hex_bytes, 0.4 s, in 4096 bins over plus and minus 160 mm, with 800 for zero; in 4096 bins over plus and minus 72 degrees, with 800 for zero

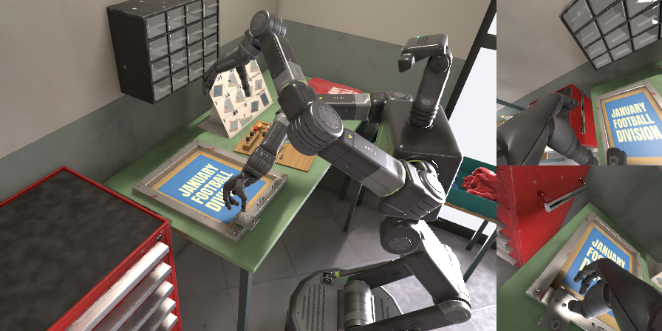R 5 891 915, 15 98 -11, -85 19 49, 25, tips 15 23 126, 23 74 128, 6 52 117, -10 40 66, -21 39 60. L -35 500 992, 0 100 0, 98 0 -19, 96, tips 15 12 123, 21 -106 124, 4 -106 125, -13 -107 122, -28 -104 102. Base. Camera 975, 3 61 79, 100 -5 0

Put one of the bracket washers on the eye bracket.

80080080080080080046B8016FF7C77B78CC7C080D7E66B0800800800800800800800800800800800800000800800800800800800800800800800800800800800800800800800
